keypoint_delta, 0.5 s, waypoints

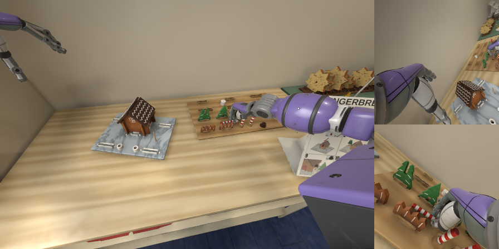R 240 486 516, -4 99 13, -27 -14 95, 6, tips 15 35 124, 24 56 125, 7 56 125, -10 41 64. L -376 138 364, 11 97 24, -40 26 -88, 96, tips 15 12 123, 21 -106 124, 4 -106 125, -13 -107 122. Base. Camera 512, 0 71 70, 100 0 0

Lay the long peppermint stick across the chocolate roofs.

R489432499499499505502500494t501510497i499495498m499496498r500500496 L500499500 B500500500
